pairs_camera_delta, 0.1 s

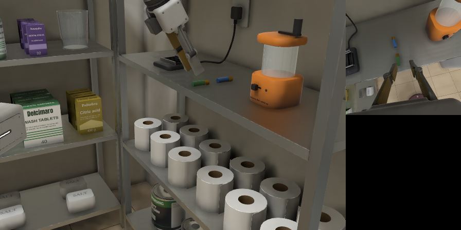R 49 -129 929, 44 74 51, 43 32 -84, 41. Camera 280, 1 -93 -36

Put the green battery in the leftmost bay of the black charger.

position x=+7 y=-7 z=+21 rotation rx=+1.1 ry=-0.6 rz=-1.9
